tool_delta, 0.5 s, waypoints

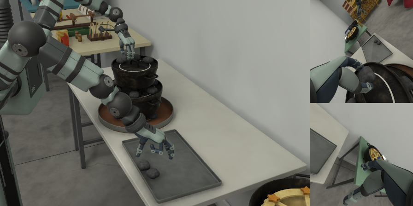R -1 650 911, 0 100 -1, 100 0 -2, 81, tips 12 -10 103, 20 88 105, 5 89 105, -9 34 56. L -132 598 1623, 1 100 0, -62 0 79, 40, tips 12 -12 105, 20 -64 106, 6 -64 105, -9 -36 47. Base. Camera 1675, 0 46 89, 100 0 0

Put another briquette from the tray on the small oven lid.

R500501500500500500499t500500500i500501500m500500500r500500499 L517531546500500517485t501484498i499507499m500507498r500500500 B500500500
